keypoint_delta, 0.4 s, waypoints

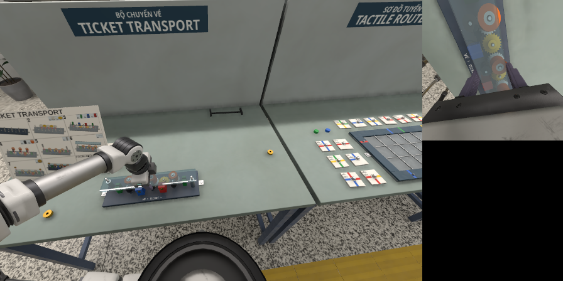R -242 580 343, -2 99 17, -12 -17 98, 58. Base. Camera 1472, 0 72 69, 100 0 0

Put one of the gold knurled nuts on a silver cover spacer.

R500497500502502485498497515 B500500500
